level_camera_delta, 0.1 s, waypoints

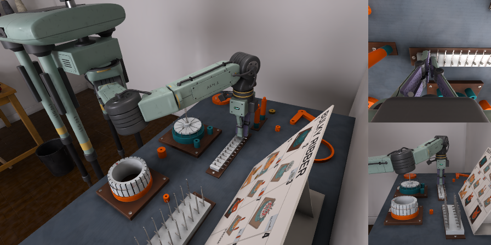R 151 478 621, 0 100 0, -60 0 -80, 1. Base. Camera 516, -6 55 83, 99 11 0

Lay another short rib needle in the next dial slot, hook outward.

R500500499500500500499 B501500501
